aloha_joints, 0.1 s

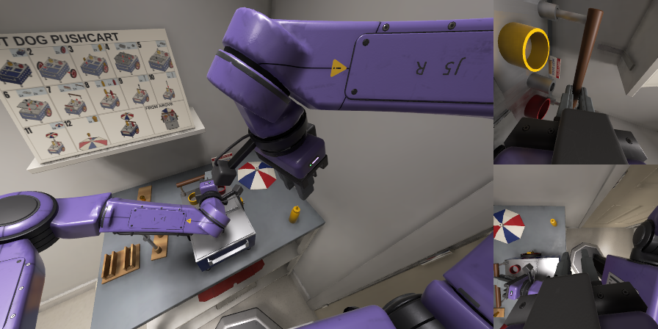R joints 163 30 66 114 86 143 -104, 300 -149 422, 2 -41 -91, -91 -38 15, 23. L joints 100 23 64 117 -134 -107 -119, 566 31 205, 98 2 -22, 22 6 97, 15. Torso joints 753. Base. Head -12 43. Camera 131 -17 654, 71 -15 -68, -21 -98 0
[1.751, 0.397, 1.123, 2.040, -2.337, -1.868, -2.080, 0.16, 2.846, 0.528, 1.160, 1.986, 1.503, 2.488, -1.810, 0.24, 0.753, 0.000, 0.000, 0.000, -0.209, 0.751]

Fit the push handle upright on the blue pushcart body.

[1.746, 0.393, 1.114, 2.035, -2.346, -1.866, -2.072, 0.00, 2.846, 0.527, 1.160, 1.985, 1.503, 2.488, -1.810, 0.24, 0.753, 0.000, 0.000, 0.000, -0.209, 0.751]
